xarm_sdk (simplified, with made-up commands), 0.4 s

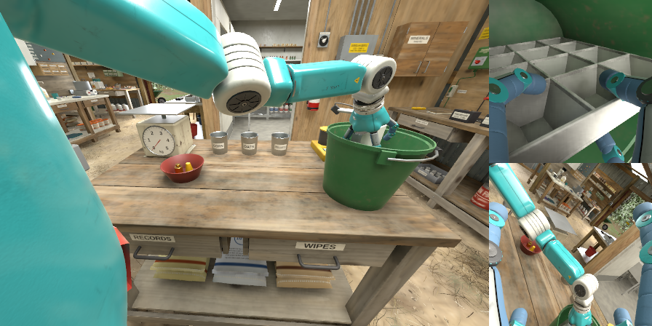R 438 -98 554, -15 99 -7, 99 14 -9, 126, tips 0 -73 123, 72 0 123, 0 72 123, -72 0 123. L 716 161 200, 56 -12 -82, 69 61 38, 70, tips 0 41 123, 36 0 121, 0 -43 122, -41 0 123. Camera 136 67 375, 59 65 -48, 74 -67 0
right.set_servo_cartesian([437.8, -97.6, 554.2, -127.8, -83.6, 46.1])
right.set_gripper_position(850)
right.move_thumb(0.0, -72.5, 123.2)
right.move_index(72.4, 0.0, 123.3)
right.move_middle(0.0, 72.4, 123.3)
right.move_ring(-72.4, 0.0, 123.3)
left.set_servo_cartesian([716.0, 160.6, 199.8, 155.1, 25.2, 120.2])
left.set_gripper_position(473)
left.move_thumb(0.0, 40.8, 123.0)
left.move_index(36.0, 0.0, 120.9)
left.move_middle(0.0, -42.7, 122.5)
left.move_ring(-41.3, 0.0, 122.6)

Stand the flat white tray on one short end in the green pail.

right.set_servo_cartesian([438.5, -97.2, 553.9, -128.1, -83.5, 46.3])
left.set_servo_cartesian([710.1, 163.2, 204.0, 155.4, 25.1, 120.4])
left.set_gripper_position(472)
left.move_thumb(0.0, 41.5, 123.1)
left.move_index(56.0, 0.0, 121.6)
left.move_middle(0.0, -42.2, 122.2)
left.move_ring(-42.1, 0.0, 122.9)
